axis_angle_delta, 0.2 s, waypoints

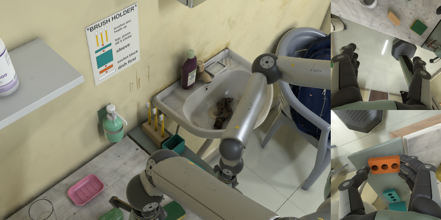R 405 70 25, 7 -3 -100, 48 88 0, 69, tips 0 -46 145, 23 40 147, 0 40 147, -23 37 147. L 460 447 338, 0 0 -100, 0 -100 0, 126, tips 0 76 145, 23 -74 147, 0 -74 147, -23 -74 147. Base. Camera 233 755 1259, 34 -57 -75, -85 -53 1

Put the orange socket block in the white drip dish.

right position: 0.0 0.0 0.8; gripper: 5.3; thumb: 0.0 1.0 -0.1; index: 0.0 -0.5 -0.1; middle: 0.0 -0.6 -0.1; ring: 0.0 -0.5 -0.1
left position: 0.0 0.0 0.0; rotation: 0.82 -0.57 0.00 0.1
base: 0.0 0.0 0.0
